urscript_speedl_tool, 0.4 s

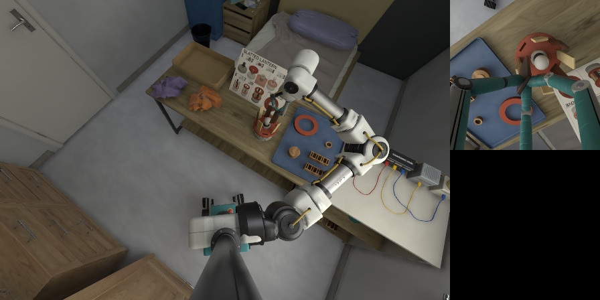R 263 707 477, 1 100 6, 9 -6 99, 1, tips 0 -9 198, 4 5 197, -4 5 198. Base. Camera 1834, 0 93 36, 100 0 0

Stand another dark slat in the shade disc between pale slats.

speedl(in_tool([0.002, -0.005, 0.211, 0.04, 0.00, 0.06]), a=5)
rq_move(225)
set_thumb([0.000, 0.003, 0.000])
set_index([0.000, 0.000, 0.000])
set_middle([0.000, 0.000, 0.000])
set_base([0.000, 0.000, 0.000])
